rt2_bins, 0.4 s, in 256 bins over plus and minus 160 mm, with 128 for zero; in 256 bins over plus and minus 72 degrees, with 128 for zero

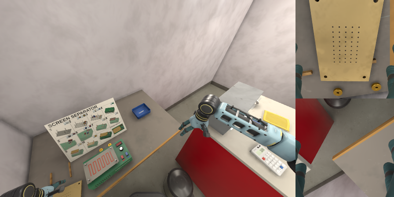R 418 -257 255, 0 0 -100, 0 100 0, 112, tips 19 -66 131, 19 66 131, -19 66 131, -19 -66 131. L 148 456 69, 0 0 -100, -92 -39 0, 112, tips 18 70 129, 19 -69 129, -19 -70 129, -19 70 129. Base. Head 0 43. Camera 134 0 776, 73 0 -68, 0 -100 0

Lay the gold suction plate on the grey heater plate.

0 128 128 128 128 128 128 0 128 128 128 128 128 128 128 128 128 128 128 128 128 128 126 128 128 128 0 128 128 128 128 128 128 128 128 128 128 128 128 128 128 128 128 128
